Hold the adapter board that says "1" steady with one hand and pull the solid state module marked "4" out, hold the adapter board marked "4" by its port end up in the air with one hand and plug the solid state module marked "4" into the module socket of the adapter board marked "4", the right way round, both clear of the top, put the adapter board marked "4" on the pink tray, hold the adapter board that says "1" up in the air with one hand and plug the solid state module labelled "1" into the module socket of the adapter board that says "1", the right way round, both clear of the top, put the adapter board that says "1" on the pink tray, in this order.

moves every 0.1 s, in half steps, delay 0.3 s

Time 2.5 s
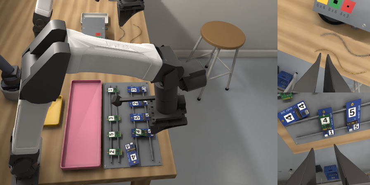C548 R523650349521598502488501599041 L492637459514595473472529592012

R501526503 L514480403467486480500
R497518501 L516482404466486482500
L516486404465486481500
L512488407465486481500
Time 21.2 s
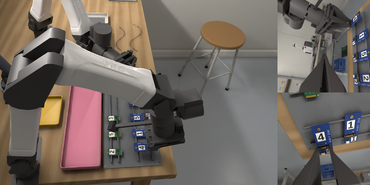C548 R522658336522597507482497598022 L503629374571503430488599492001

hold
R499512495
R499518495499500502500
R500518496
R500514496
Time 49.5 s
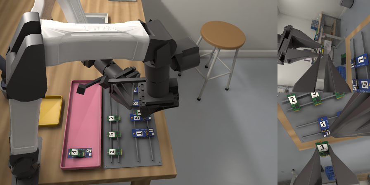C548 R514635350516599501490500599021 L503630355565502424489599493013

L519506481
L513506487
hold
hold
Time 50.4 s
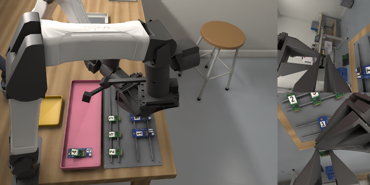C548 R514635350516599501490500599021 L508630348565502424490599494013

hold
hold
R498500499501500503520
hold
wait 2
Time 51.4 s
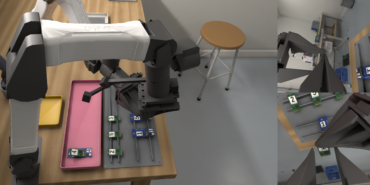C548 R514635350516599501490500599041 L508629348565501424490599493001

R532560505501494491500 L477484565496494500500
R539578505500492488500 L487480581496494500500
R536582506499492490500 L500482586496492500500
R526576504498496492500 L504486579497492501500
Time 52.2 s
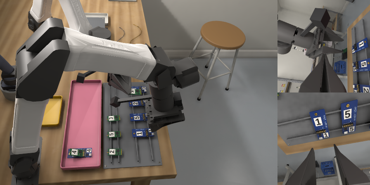C548 R523654352525597503484501599041 L502629369570502429489599492001

hold
hold
R501518503500498500500
R501528505502496501500 L499490502498500499500
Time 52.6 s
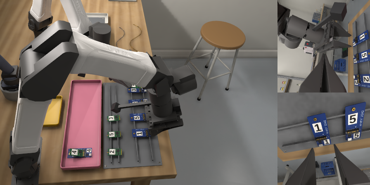C548 R523659352526597503484501599041 L502629374571502430489599491001

R500528504
R497520505500500500500
hold
hold
R499504502
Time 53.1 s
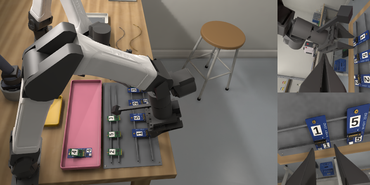C548 R524662353525597504483500599041 L502628374571502430489599491001

hold
R499504502500500500460
hold
hold
hold
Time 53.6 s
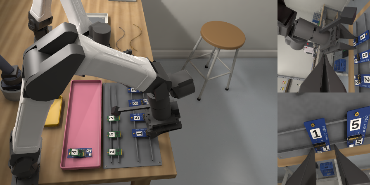C548 R523663353526597504484500599041 L502628374571502430489599491001

hold
hold
R500482500
R500458500501500498500
R501436503501500494500
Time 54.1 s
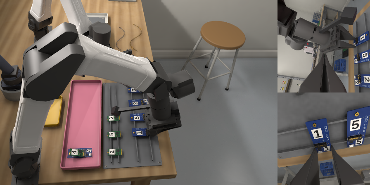C548 R523663353526597504484500599029 L502628374571502430489599491001

R505424503501500487500 L498494499
R507418500502502478500 L495496481500502500500
R504418498501504471500 L491498460500504500500
R499426497501504471500 L487502429500508500500
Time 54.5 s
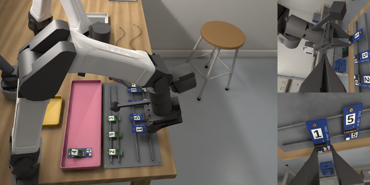C548 R523656353527596504484501599029 L502628374571502430489599491001

R497442498499504474500 L485508412499510502500
R498460496500504481500 L489514414501508503500
R498472496499502486500 L495514427503506502500
R499482497 L509514447503504499500
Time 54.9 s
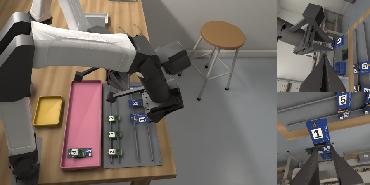C548 R524641352544589504486502599029 L500628364568501427489599491001

L523512462501504498500
L532512475502502497500
L527510482
L520508491
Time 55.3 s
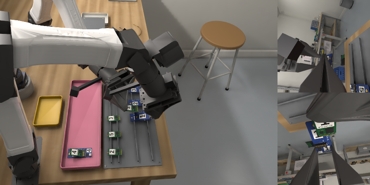C548 R524636352551586503487504599029 L500630351565502424488599492001

hold
hold
hold
L514504504499498497500
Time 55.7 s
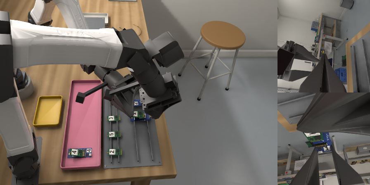C548 R524636352551586503487504599029 L504631348565501424490599493001

L523504504499496495500
L521506503
L513506501
L509504501500500500500
hold
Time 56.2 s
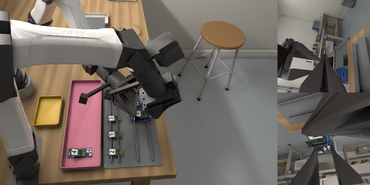C548 R524636352551586503487504599029 L507631349566499425492599492001

hold
R494498499500500500500 L514506508502496501500
R489500496498500503500 L521508512502494501500
R484502495497500505500 L526508515502492501500
R479506492496500507500 L530508520502488501500
R473508491496498511500 L535508523503486502500
R468510490494498513500 L537510527503484502500
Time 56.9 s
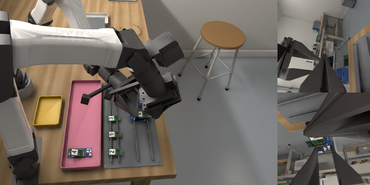C548 R523636351551586503488504599029 L508631349566499425492599492001

L537512527
hold
L537510527
hold
R465510488 L541510529
R447516487494498522500 L555514540503476502500
R425522485492496533500 L572518555504468505500
R404528477489496542500 L592524572506458506500
R384530472487494548500 L610530589508448507500
R373532470489494554500 L618532599509444508500
R362534469491494558500 L625534606509440508500
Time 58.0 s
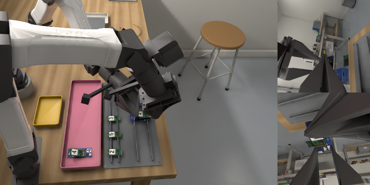C548 R523636352550586503487504599029 L509631350567500425492599492001

R359536471486492559500 L625536606
R358536473477490561500 L625536606509440508500
R358536473480490560500
R360534472487492560500
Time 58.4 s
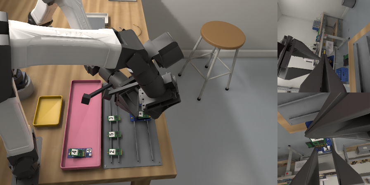C548 R522636352549587505488502599029 L509632350567500426491599492001

hold
hold
R383530477489494549500 L605530586508450507500
R408526482492494540500 L584524567507460504500
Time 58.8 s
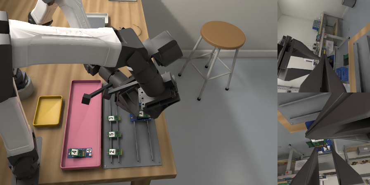C548 R522636352549587503487504599029 L510632350568500426491599492001

R437518488493496526500 L560518548505472503500
R468508495497498512500 L533512527503486502500
R497494498500500500500 L507506509502498501500
R520484502503500490500 L485502491501508498500
R524482507503500488500 L481502489501508498500
hold
L487500494
hold
L489502496
R512486503502500492500 L496504500500502500500
R504490500502498497500 L502504504500500500510
R503492502 L501504503502500501509
hold
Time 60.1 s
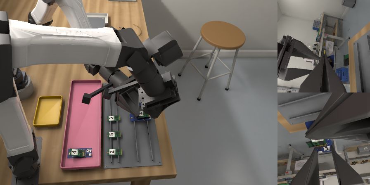C548 R523636352551586503488504599029 L508631349565499424492599492001

L500506500502500501500
hold
L502502504
hold
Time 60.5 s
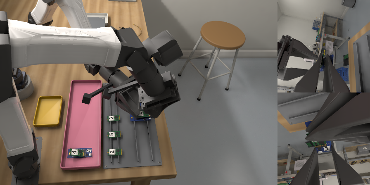C548 R523636352551586503488504599029 L508631349566499425492599492010

hold
L489502514
L476498528501500498500
L468494541
R499494502501500498500 L470488550498498499500
R478500501500500500500 L479482562497494501500
R453508497500500504500 L490482571497492501500
R419516498501498510500 L495482570499492502500
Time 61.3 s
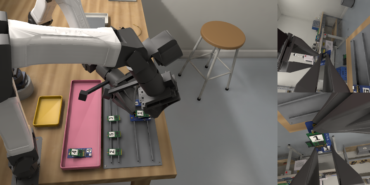C548 R523636352551586503488504599029 L504632354566500425492599493010

R399522497501496514500 L500486563499492502500
R385528496500496516500 L500488547499494502500
R382532494500498516500 L500492535499496502500
R384532495500498516500 L499494518497498501500
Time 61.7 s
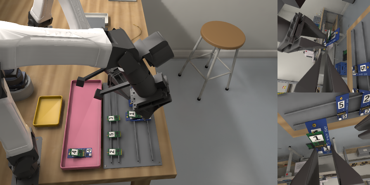C548 R515637352548588504487503599029 L502630367569501428490599492010

R385532496500498516500
R399536497498498515500
R417544494497498512500 L500494504
R448554497499498509500
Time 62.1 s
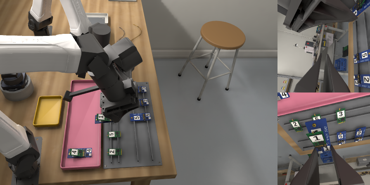C548 R492643351538592505485501599029 L502629374572502430489599491010

R473560498
R494552499
R498542499
R499526502
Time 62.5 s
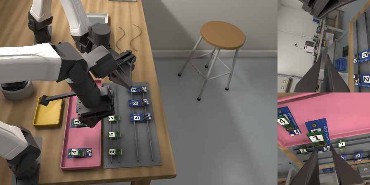C548 R476652350530595504483501599029 L502629374572501430489599491010

R497512501499500502500
hold
hold
R499508497
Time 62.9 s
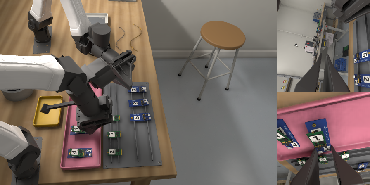C548 R475660350530595504483501599029 L502629374572502431489599491010

R499514495
R499516495
R498516496
R498514499
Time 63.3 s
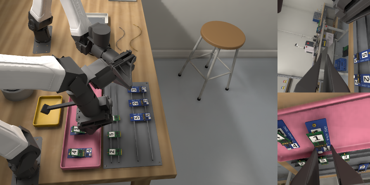C548 R475660350530595504483501599029 L502629374572502431489599491010

R498514499
R499510497499500502500
R498506499
hold
